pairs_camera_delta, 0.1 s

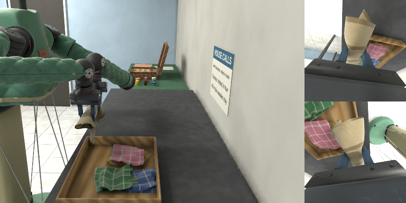R -265 68 1123, -2 89 46, -100 -2 0, 36. L -267 29 1251, -3 100 2, 100 3 0, 36. Base. Camera 1431, 2 -96 -29

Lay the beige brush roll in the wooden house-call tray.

R: position x=-15 y=+13 z=-40 rotation rx=-0.3 ry=+1.0 rz=+0.0 grip=-2 | L: position x=-13 y=+13 z=-40 rotation rx=-0.3 ry=+0.6 rz=-0.2 grip=-2 | base forward=+0 left=+0 turn_left=+0.0
